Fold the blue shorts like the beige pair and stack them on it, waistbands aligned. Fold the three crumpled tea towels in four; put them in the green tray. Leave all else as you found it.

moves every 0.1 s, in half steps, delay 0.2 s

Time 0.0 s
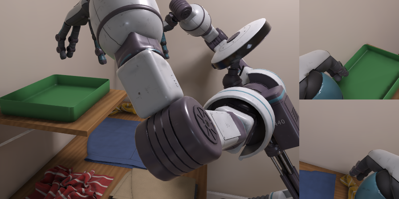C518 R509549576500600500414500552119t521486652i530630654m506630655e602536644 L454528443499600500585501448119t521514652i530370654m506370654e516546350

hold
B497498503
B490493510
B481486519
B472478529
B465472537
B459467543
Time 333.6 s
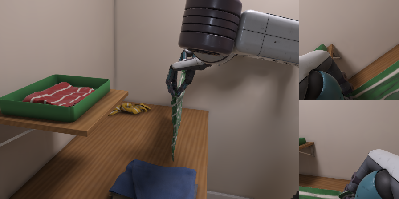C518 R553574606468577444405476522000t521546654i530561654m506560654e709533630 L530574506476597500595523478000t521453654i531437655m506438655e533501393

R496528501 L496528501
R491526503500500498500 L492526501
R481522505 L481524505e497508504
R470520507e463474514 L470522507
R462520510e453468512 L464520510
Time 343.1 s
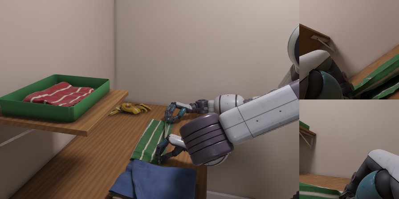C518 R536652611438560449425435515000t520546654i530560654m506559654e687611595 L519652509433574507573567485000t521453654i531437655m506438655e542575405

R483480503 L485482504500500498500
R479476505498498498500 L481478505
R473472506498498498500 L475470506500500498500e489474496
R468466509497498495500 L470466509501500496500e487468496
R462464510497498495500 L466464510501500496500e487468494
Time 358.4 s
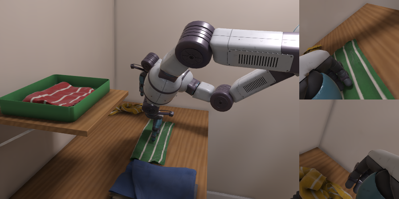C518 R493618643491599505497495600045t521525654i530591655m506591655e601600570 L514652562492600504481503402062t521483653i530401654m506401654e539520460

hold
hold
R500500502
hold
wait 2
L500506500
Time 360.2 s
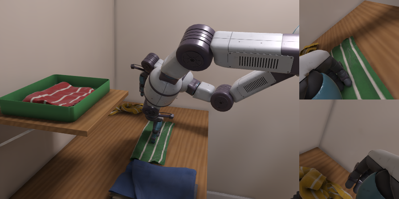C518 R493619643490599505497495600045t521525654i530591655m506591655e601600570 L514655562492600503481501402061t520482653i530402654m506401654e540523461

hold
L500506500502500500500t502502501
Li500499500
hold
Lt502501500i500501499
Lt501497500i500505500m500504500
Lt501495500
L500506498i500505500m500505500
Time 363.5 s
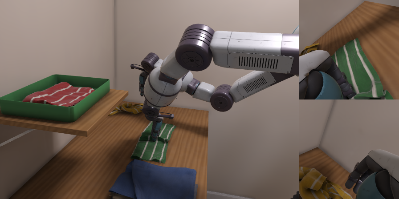C518 R493618643490599505497494600045t521525654i530591655m506591655e601600570 L514655562491600504481502402002t521459654i530438655m506437655e540523460

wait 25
L502502502
L502494502
L502484500e494492489
L500476500e494486487
L498472500e494482487
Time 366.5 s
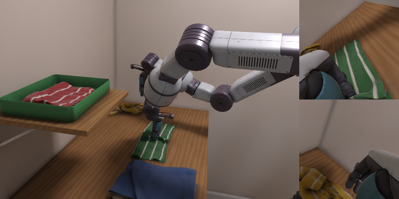C518 R493619643490599505497495600045t521525654i530591655m506591655e601601570 L514654562492600504481502402000t521458654i529438655m507438654e540522460

L502466500e496478487
L502462500e494474485
L498454502e496468485
L502454498500500500500e496468485
L500446500e497460483
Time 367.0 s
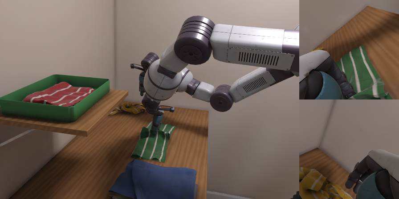C518 R493618644490599505497494600045t521525654i530591655m506591655e600601570 L514645562491600504481503402000t521458654i529438655m507438654e538516456

L498440500e497460479
L500442498500500500500e496464477
L498432502502500502500e498458475
L498434500e498462475
L496434499e501460480
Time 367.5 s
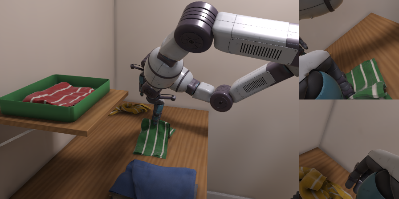C518 R493618644490599505497495600045t521525654i530591655m506591655e601601570 L513630562490599505481503402000t521458654i529438655m507438654e537506451

L494434499500500500500e505454485
L496432501
L494434499502500502500
L490432498
L490434498502502502500
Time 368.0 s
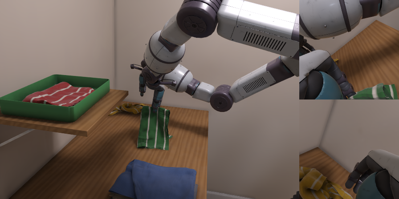C518 R493618643490599505497495600045t521525654i530591655m506591655e600601570 L513614562489599506481503402000t521458654i529438655m507438654e538495447

L488434500
L486434500502502500500
L484434499e502476474
L482436497502500502500e499482471
L483438495502500502500e499484471
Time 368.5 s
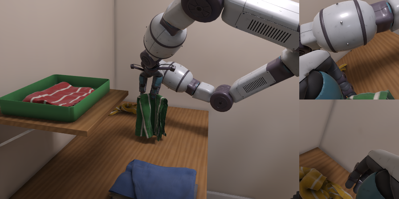C518 R493618643490599505497495600045t521525654i530591655m506591655e600601570 L510596562487599508479505402000t521458654i529438655m507438654e540483443

L481438495502502502500e499488471
L477436494e500486474
L475438494502500500500e504482478
L473442491502500500500e501486480
L469436491502500502500
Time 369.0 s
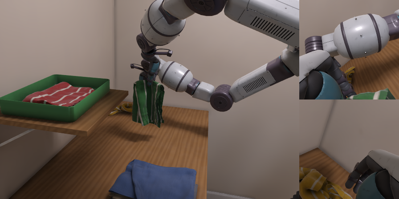C518 R493618643490599505497494600045t521525654i530591655m506591655e600600570 L504577561485598509478506403000t521458654i529438655m507438654e540479435

L469440489502500502500
L467440488
L466442486502500500500
L464444486502502500500
L464444484502502502500
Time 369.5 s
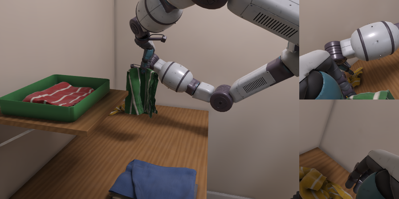C518 R493618643490599505497495600045t521525654i530591655m506591655e600601570 L497562558484598511478507403000t521458654i529438655m507438654e541475431

L462444483502500502500
L462444483502500502500
L462448483
L462450483502500502500
L463450482
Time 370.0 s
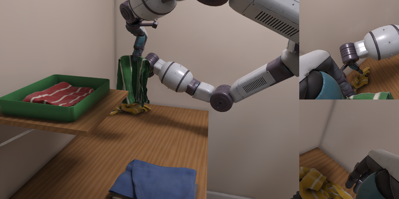C518 R493618643490599505497495600045t521525654i530591655m506591655e600601570 L486546553483598513477509403000t521458654i529438655m507438654e541473427

L461450479504500501500
L459452479504500501500
L459456477
L459456477502500500500
L461460477504500503500
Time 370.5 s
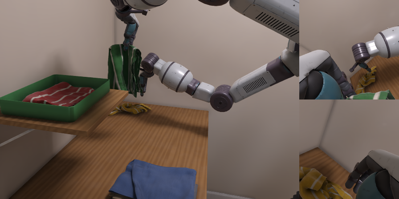C518 R493618643490599505497495600045t521525654i530591655m506591655e601601570 L475533548482597515477511403000t521458654i529438655m507438654e541473425

L461464477
L465466478
L467470480502500500500
L470476483
L474480485502498500500
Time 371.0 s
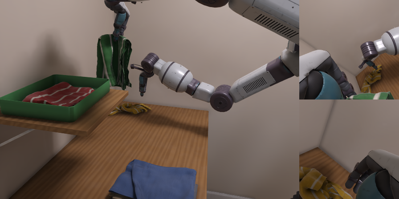C518 R493618643490599505497494600045t521525654i530591655m506591655e601601570 L465523542481597517477512403000t521458654i529438655m507438654e540474425

L480482488
L482484489
L485486491500500502500
L489490494
L494494497
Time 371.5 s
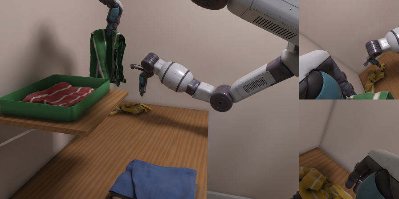C518 R493618643490599505497495600045t521525654i530591655m506591655e601601570 L460518538481596518478514403000t521458654i529438655m507438654e540475426

hold
L500500500
L500500500502500500500
hold
L500500498
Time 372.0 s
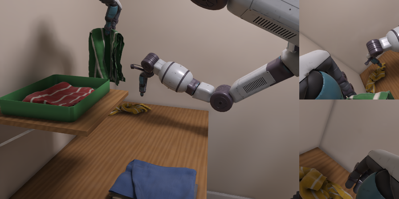C518 R493619643490599505497495600045t521525654i530591655m506591655e601601570 L458517537480596518478514403000t521458654i529438655m507438654e540475427

hold
hold
hold
hold
hold
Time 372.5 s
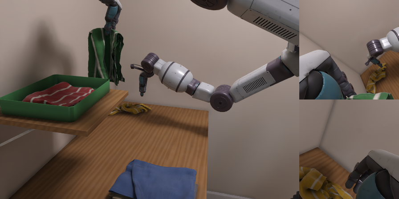C518 R493618643490599505497495600045t521525654i530591655m506591655e600601570 L458517537480596519478514404000t521457654i529438655m507438654e540476426

hold
hold
hold
hold
hold
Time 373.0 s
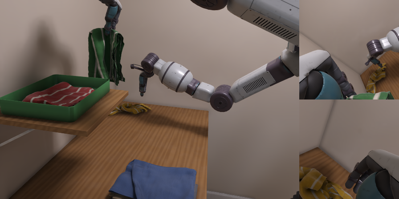C518 R493618643490599505497495600045t521525654i530591655m506591655e601601570 L458517537480596519478514404000t521457654i529438655m507438654e540476426

hold
hold
hold
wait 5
L498498502492500501500
L495496503481500503500
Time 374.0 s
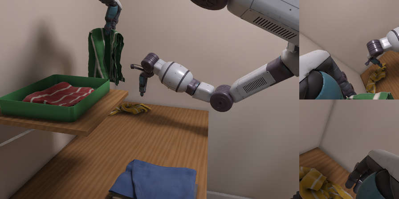C518 R493619643490599505497495600045t521525654i530591655m506591655e601601570 L458517537480596519478514404000t521457654i529438655m507438654e540476426

L495494507473500506500
L495494507466500508500
L495492507462500508500
L493492507462500508500
L491494507462500508500
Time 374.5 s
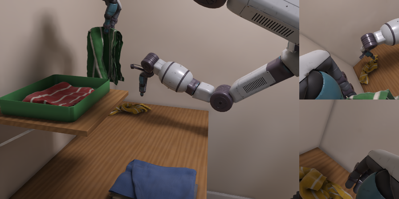C518 R493618643490599505497494600045t521525654i530591655m506591655e601601570 L457516537477597502477497403000t521458654i529438655m507438654e543474439

L495496503470500507500
L503498505481500505500
hold
hold
hold
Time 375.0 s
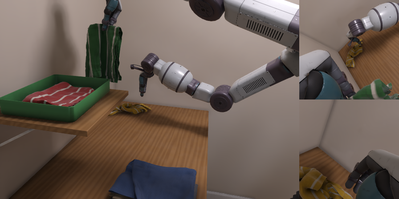C518 R493619644491599505497495600045t521525654i530591655m506591655e601601570 L455515538471593477478470407000t521457654i529438655m507438654e550484468

hold
hold
hold
hold
hold
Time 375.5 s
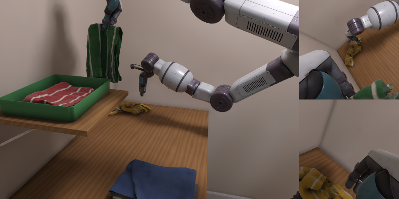C518 R493618643490599505497494600045t521525654i530591655m506591655e600601570 L455515537471593476478469407000t521457654i529438655m507438654e551485470

hold
hold
L500500500
Le499496492
hold
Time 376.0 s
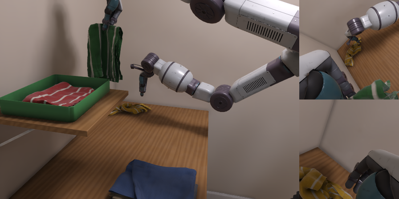C518 R493618643490599505497494600045t521525654i530591655m506591655e600601570 L455515537471593476478469408000t521457654i529438655m507438654e551485470

hold
hold
hold
hold
hold
